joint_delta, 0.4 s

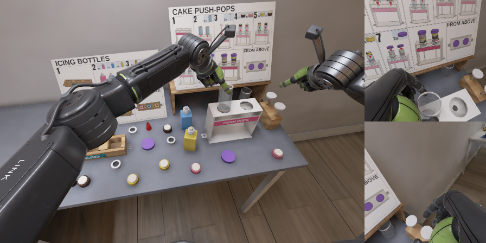R joints 42 78 -36 115 40 -78 117, 519 -454 1047, 57 20 -80, 32 -95 0, 26, tips 15 18 124, 15 75 126, 6 43 74, -10 40 66, -21 39 59. L joints 84 -14 -77 45 73 -58 70, 564 -250 1016, -27 -57 -78, -96 9 27, 26, tips 17 -19 124, 16 -75 125, 6 -45 63, -10 -43 56, -22 -42 51. Torso joints 432. Base. Head -10 48. Camera 101 -18 1399, 65 -11 -75, -17 -98 0

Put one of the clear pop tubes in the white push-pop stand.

R500499500499499501500500t500499500i500500500m499500500l500500500 L512576390700357584694485t502475493i502526493m500500501r500500500l501501501 B500500500
